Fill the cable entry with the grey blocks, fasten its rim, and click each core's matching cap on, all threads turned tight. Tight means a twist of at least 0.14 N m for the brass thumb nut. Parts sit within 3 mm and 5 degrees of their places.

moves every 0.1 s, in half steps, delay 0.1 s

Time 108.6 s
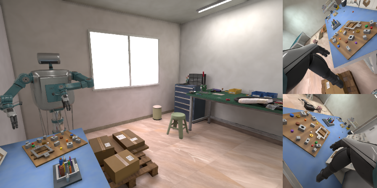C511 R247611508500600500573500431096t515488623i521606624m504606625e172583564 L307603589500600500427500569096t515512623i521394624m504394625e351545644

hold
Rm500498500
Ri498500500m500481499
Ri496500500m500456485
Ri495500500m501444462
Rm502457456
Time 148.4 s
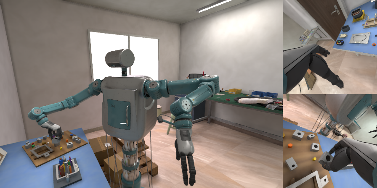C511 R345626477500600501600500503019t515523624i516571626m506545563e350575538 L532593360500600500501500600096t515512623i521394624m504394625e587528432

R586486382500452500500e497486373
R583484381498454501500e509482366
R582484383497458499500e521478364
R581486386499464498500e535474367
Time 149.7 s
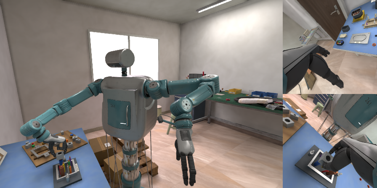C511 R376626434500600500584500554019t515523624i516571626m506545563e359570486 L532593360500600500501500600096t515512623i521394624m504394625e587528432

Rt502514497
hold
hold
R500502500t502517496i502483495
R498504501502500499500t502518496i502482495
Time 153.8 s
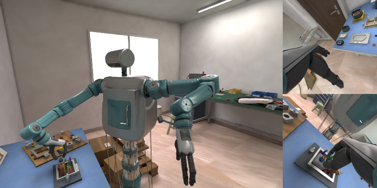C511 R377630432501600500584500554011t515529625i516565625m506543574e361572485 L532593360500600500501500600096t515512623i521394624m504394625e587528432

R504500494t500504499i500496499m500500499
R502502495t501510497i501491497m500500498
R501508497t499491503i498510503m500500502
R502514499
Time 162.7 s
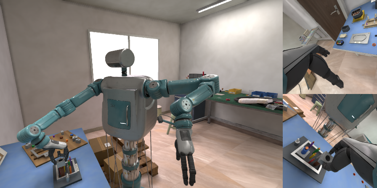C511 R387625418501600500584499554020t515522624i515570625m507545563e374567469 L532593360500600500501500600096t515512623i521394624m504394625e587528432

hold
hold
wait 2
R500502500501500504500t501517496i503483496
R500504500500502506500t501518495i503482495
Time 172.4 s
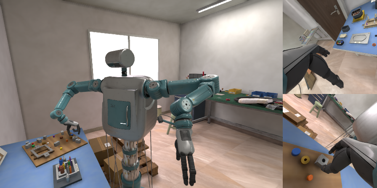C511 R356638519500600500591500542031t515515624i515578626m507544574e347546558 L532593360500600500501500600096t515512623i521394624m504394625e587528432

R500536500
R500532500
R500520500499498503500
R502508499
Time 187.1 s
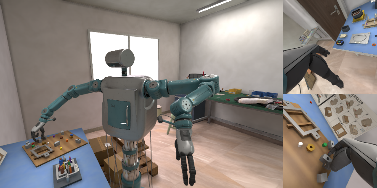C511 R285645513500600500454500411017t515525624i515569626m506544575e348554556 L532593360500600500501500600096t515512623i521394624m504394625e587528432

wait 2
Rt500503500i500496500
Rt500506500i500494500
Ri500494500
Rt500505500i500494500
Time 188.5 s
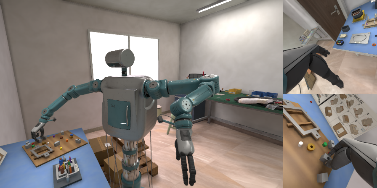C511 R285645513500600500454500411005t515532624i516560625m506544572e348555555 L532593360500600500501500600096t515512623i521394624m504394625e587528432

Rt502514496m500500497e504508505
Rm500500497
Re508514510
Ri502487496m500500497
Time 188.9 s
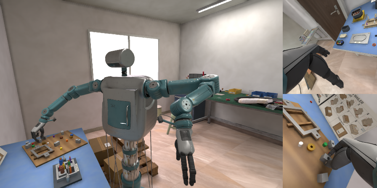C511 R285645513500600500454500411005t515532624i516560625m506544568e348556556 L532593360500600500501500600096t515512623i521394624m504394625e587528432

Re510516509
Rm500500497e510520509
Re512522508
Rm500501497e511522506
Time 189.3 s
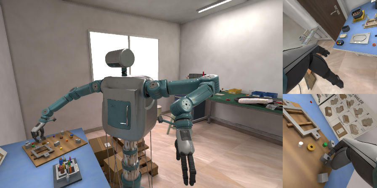C511 R285645513500600500454500411005t515532624i516560625m506544566e350560558 L532593360500600500501500600096t515512623i521394624m504394625e587528432

Re514524508
Re513528506
Re514530503
Re516532502
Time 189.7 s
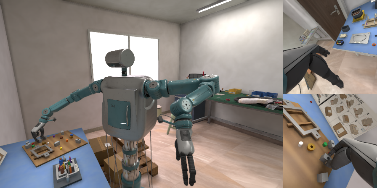C511 R285645513500600500454500411006t515532624i516560625m506545563e353565559 L532593360500600500501500600096t515512623i521394624m504394625e587528432

Re517534500
Re516536496
Re516536492
Re517538489
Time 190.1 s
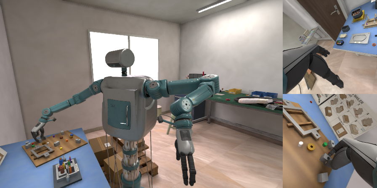C511 R285645513500600500454500411006t515532624i516560625m506545563e356572559 L532593360500600500501500600096t515512623i521394624m504394625e587528432

Re516538485
hold
hold
hold
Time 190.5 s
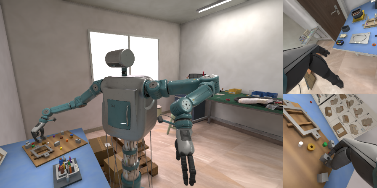C511 R285645513500600500454500411006t515532624i516560625m506545563e359579557 L532593360500600500501500600096t515512623i521394624m504394625e587528432

hold
R500496500
R500490500e503502501
R500472500
R501450497
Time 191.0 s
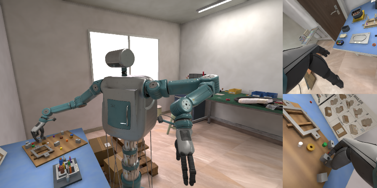C511 R285644513500600500454500411006t515532624i516560625m506545563e359579557 L532593360500600500501500600096t515512623i521394624m504394625e587528432

R522436479
R553434454
R581450431
R595470417
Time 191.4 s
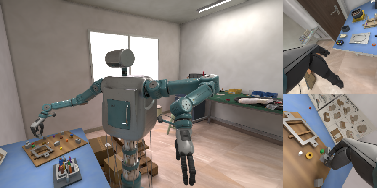C511 R290632509500600500454500411006t515532624i516560625m506545563e361574565 L532593360500600500501500600096t515512623i521394624m504394625e587528432

R602486408499500498500
R604490407499502498500
R604488407499506498500
R604488407499512498500
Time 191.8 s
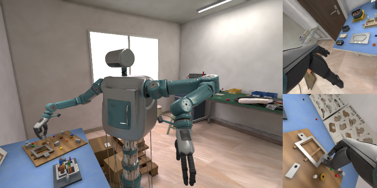C511 R312628490499600501453500412006t515532624i516560625m506545563e365575569 L532593360500600500501500600096t515512623i521394624m504394625e587528432

R603490410499518498500
R603490410497522499500e508560443
R602490408497524499500e513572422
R600488408500524500500e517576404
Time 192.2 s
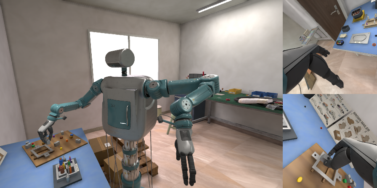C511 R334626471500600501443501418006t515532624i516560625m506545563e366584561 L532593360500600500501500600096t515512623i521394624m504394625e587528432

R600488408500526500500
R602490408499526498500
R603490410499524498500
R603488410500524500500
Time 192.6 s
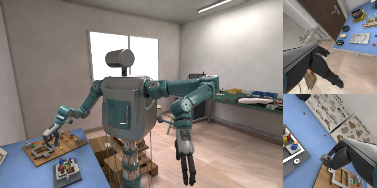C511 R356623451501600500429501430006t515532624i516560625m506545563e371599537 L532593360500600500501500600096t515512623i521394624m504394625e587528432

R600490413501522502500
R595494417500518500500
R572508436500512500500
R541526463500506500500
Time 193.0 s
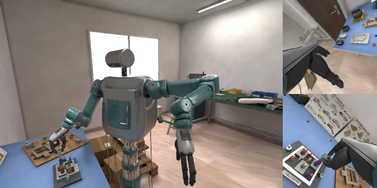C511 R377621432500600500418500443006t515532624i516560625m506545563e384606511 L532593360500600500501500600096t515512623i521394624m504394625e587528432

R518526485
R505514496
hold
hold
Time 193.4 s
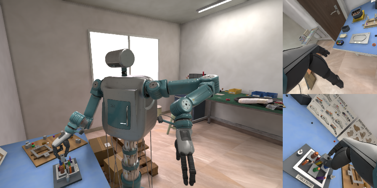C511 R383625427500600500417500445006t515532624i516560625m506545563e389607506 L532593360500600500501500600096t515512623i521394624m504394625e587528432

hold
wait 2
R501500502501502502500t502517495i503485495
R501504502501504502500t502518494i503483494
R501512502501504502500
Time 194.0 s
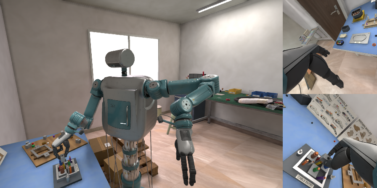C511 R383625428500600500416500445006t515532624i516560625m506545563e389607506 L532593360500600500501500600096t515512623i521394624m504394625e587528432

R500518500
R500522500
R500524500
R501524502
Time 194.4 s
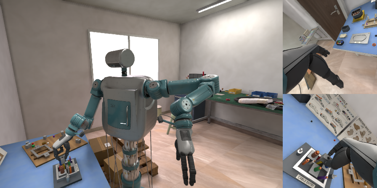C511 R383629428499600501415499447005t515533624i516560626m506545563e390608507 L532593360500600500501500600096t515512623i521394624m504394625e587528432

R501520502
R500512500
hold
hold
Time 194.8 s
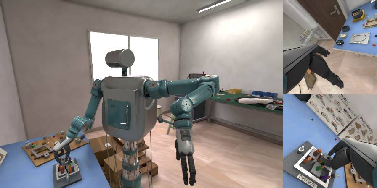C511 R383632428499600500415499447005t515533624i516560626m506545563e390608509 L532593360500600500501500600096t515512623i521394624m504394625e587528432

hold
hold
Rt501509497i501491497
R500500500t500499500i500499500
Ri500501500
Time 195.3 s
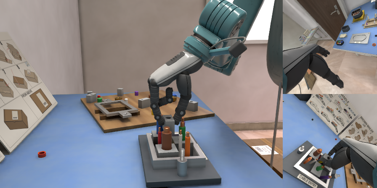C513 R513547383499600501400499494006t515532624i516561626m506545563e559523451 L611507252500600500549500587096t515512623i521394624m504394625e693442289

Rt500498500i500501500
Rt500498500i500502500
Rt500498500i500502500
Rt500498500i500503500
Rm500500502
hold
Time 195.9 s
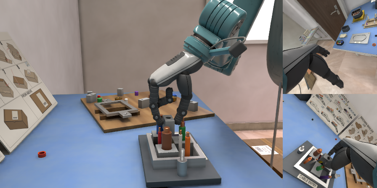C513 R513547383499600501400500494011t515529624i516564626m506545563e559523451 L611507252500600500549500587096t515512623i521394624m504394625e693442289

hold
R500498500m500499501
Rm500499501
R500488500e492496501
R500472500m500500502e487494497
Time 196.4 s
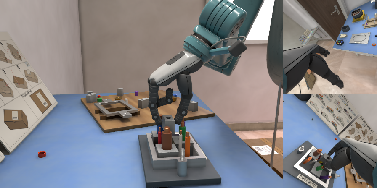C513 R513547384499600501400500494012t515529624i516566626m506544565e559523451 L611507252500600500549500587096t515512623i521394624m504394625e693442289

R500470500498502499500m500500505e491494495
hold
Rm500500504
Rm500501503
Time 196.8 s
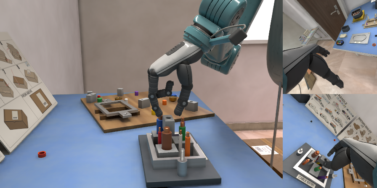C513 R513542383500600500400500495012t515528624i516566626m507544569e557522450 L611507252500600500549500587096t515512623i521394624m504394625e693442289

Rm500500502
R500500500500478500500t500504500i500495499m500500504
R500500500500440500500t501508498i501489497m500499502
R499500502500414500500t500501500i500497499m500500502
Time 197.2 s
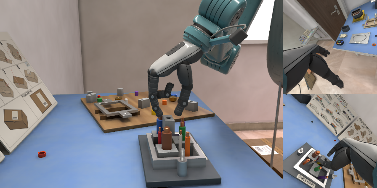C513 R513542383500600500401500489011t515529624i516565626m507544572e556521452 L611507252500600500549500587096t515512623i521394624m504394625e693442289

R500500500500404500500t500504499i500495499
R501500498498404499500t501514495i502487495m500500498
R500498500498404499500t500499500i500502500m499500500
R499498502498424499500t501508498i501494498m500500499
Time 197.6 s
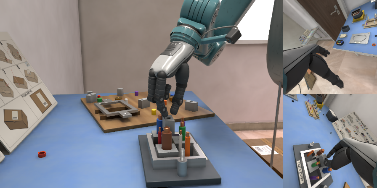C513 R513542383500600501428500430000t515536623i516556623m507544574e549516467 L611507252500600500549500587096t515512623i521394624m504394625e693442289

R497498500497462500500t499493503i498509503m500500502
R498504499t500501500i500499500m500499500
R501512498t500493502i499507502m500500501
R502522501t500496501
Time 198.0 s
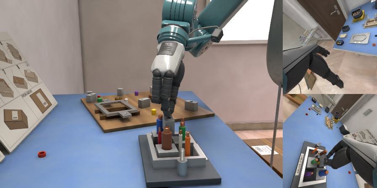C513 R513542383499600500456500410000t515536623i516557624m506544574e543511473 L611507252500600500549500587096t515512623i521394624m504394625e693442289

R500530500i499505502
R500534500t499496502i499504502
R502532501501500498500t499497501i499503501
R502524501i499503501
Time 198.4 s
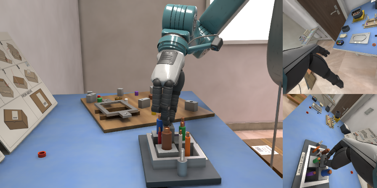C513 R513547383499600500456499410004t515533624i516560625m506544574e545512473 L611507252500600500549500587096t515512623i521394624m504394625e693442289

R502514501t500498500
hold
Ri500501500
hold
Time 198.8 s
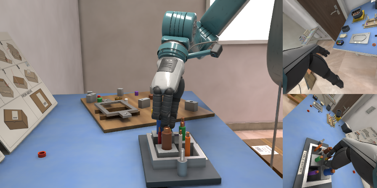C513 R513550384500600500456500410007t515531625i515563626m506544574e546512473 L611507252500600500549500587096t515512623i521394624m504394625e693442289

R500496500t500501500
R498484499i500500499
R498472499i500499500
R500468500i500499500
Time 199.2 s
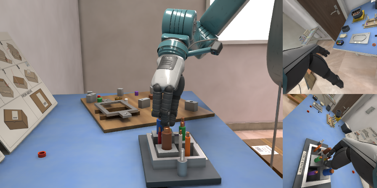C513 R513548384500600500456500410007t515532625i515562625m506544574e546512473 L611507252500600500549500587096t515512623i521394624m504394625e693442289

R496474502500514500500
R486488504500540500500
R482498506500562500500
R481500507500570500500
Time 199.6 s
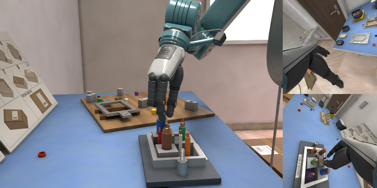C513 R511544384500600500440500420006t515532625i515562626m506544574e546513472 L611507252500600500549500587096t515512623i521394624m504394625e693442289

R482502506500558500500
R490510502502530501500
R497518500
R500524500e502502507
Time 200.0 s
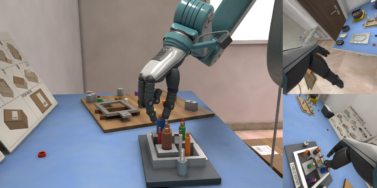C513 R509546385500600500417500444006t515532625i515562626m506544574e551517466 L611507252500600500549500587096t515512623i521394624m504394625e693442289

R502528501
R502530501
R502532501
R500532500
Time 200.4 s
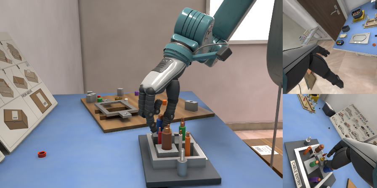C513 R509551385500600500417500444006t515532625i515562626m506544574e552518467 L611507252500600500549500587096t515512623i521394624m504394625e693442289

R500532500
R502530501t501500500
R503524503
hold
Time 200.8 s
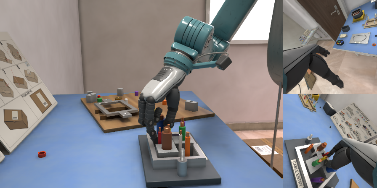C513 R509555385499600500417499444006t514532624i515562626m506544574e553519467 L611507252499600500549500587096t515512623i521394624m504394625e693442289

hold
hold
R502498504t502500501
R502470504
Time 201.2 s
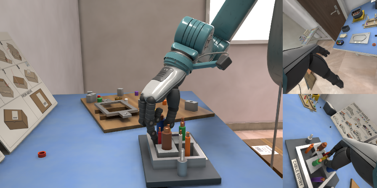C513 R509555385500600500417500444005t514533624i515562626m506544574e553519467 L611507252500600500549500587096t515512623i521394624m504394625e693442289

R498442499
R500436500499500502500
R500458500t499500500
R500486500
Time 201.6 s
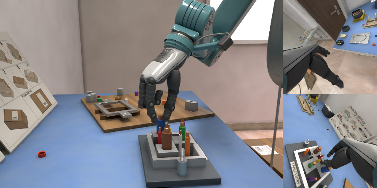C513 R509545386500600500417500444005t516533625i515562626m506544574e551517466 L611507252500600500549500587096t515512623i521394624m504394625e693442289

hold
hold
R500484516t500498500i500501500
R500470537500502500500t500492500i500507500
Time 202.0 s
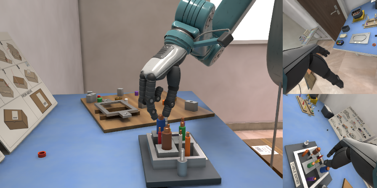C513 R509544386500600500417500444005t515533625i515562626m506544574e550517466 L611507252500600500549500587096t515512623i521394624m504394625e693442289

R501478574498506499500
R502494609498508499500
R502502628501510498500e531460625
R504506632501512498500
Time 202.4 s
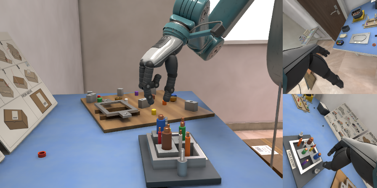C513 R509540400500600499415500447015t515526625i515568626m506544574e552514480 L611507252500600500549500587096t515512623i521394624m504394625e693442289

R503508633500514500500
R503508633500514500500
R503506630503514500500
R502506628503514500500e569426582
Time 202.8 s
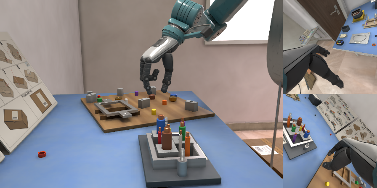C513 R510541432500600499410500457016t515525625i515569626m506544574e562500507 L611507252500600500549500587096t515512623i521394624m504394625e693442289

R504508629500516500500e589442562
R503508633500516500500e600456545
R503508636503516500500e600470527
R502506638503518500500e604498504
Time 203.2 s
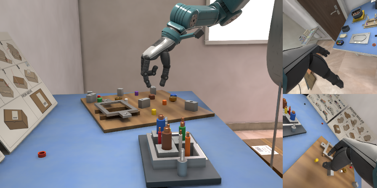C513 R510542460500600499406500466016t515525625i515569626m506544574e580487521 L611507252500600500549500587096t515512623i521394624m504394625e693442289

R502506638503516500500e601526483
R503508636503516500500e585540470
R503508633502514501500e562540466
R503508633502512501500e540534471
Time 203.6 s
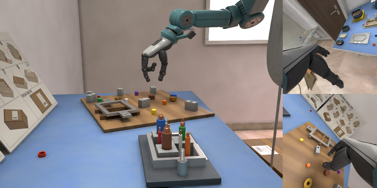C513 R510544489500600499402500478016t515525625i515569626m506544574e600490519 L611507252500600500549500587096t515512623i521394624m504394625e693442289

R502512628501510498500e520516486
R503516615501508498500
R501528579503506500500
R502540541503504500500
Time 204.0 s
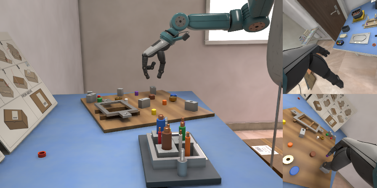C513 R511547515500600499401500485016t515525625i515569626m506544574e605493516 L611507252500600500549500587096t515512623i521394624m504394625e693442289

R500530513
hold
hold
R501500498
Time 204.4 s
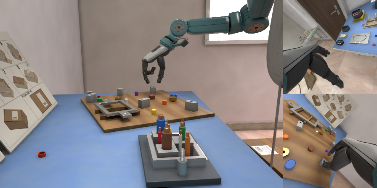C513 R511552518500600500401500486016t515525625i515569626m506544574e605494515 L611507252500600500549500587096t515512623i521394624m504394625e693442289

hold
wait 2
R500516500499502502500
R500530500
R503536500
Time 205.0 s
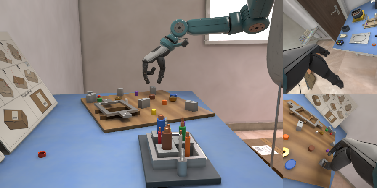C513 R511553518500600500401500487016t515525625i515569626m506544574e605495515 L611507252500600500549500587096t515512623i521394624m504394625e693442289

R500532500
R500520500
hold
hold
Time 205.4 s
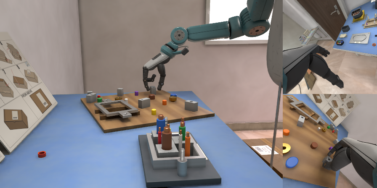C513 R511559518500600500401500487016t515525625i515569626m506544574e604497513 L611507252500600500549500587096t515512623i521394624m504394625e693442289

hold
Rt500507500i500494500
hold
Rt500507500i500494500
Rt500506500i500493500
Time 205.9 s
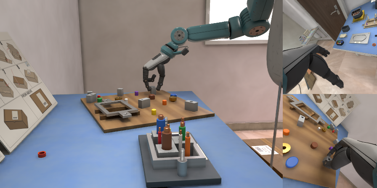C513 R511559518500600500401500487009t515530625i515564626m506544574e604497513 L611507252500600500549500587096t515512623i521394624m504394625e693442289

Rt500503500i500493500
Rt501505498i501494498m500500499
Rt501511496i502489496m500500497
R500502500t502517494i503486494
